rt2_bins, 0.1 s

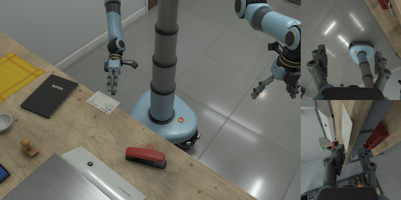R 338 -292 4, 93 -14 -33, -33 5 -94, 32. L 614 241 215, 0 0 -100, 0 -100 0, 104. Camera 1126 -226 854, -64 8 -76, 12 99 0

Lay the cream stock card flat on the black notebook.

0 129 127 127 136 127 116 177 128 128 128 128 128 128 0
